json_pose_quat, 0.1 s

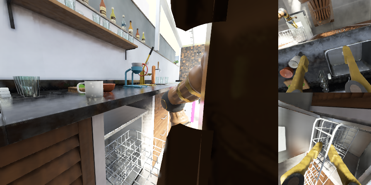R 229 -432 336, 74 0 -68, 68 0 74, 15. L 428 -41 1005, 0 0 -100, 0 100 0, 100. Camera 137 -78 822, 53 -83 -14, -84 -54 1
{"right": {"position": [0.229, -0.432, 0.336], "rotation": [0.286, 0.648, 0.647, 0.283], "gripper": 0.015}, "left": {"position": [0.428, -0.041, 1.005], "rotation": [0.001, 0.000, -1.000, -0.002], "gripper": 0.100}}

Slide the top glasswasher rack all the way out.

{"right": {"position": [0.201, -0.432, 0.335], "rotation": [0.288, 0.646, 0.645, 0.290], "gripper": 0.000}, "left": {"position": [0.429, -0.041, 1.005], "rotation": [0.000, 0.000, -1.000, -0.002]}}
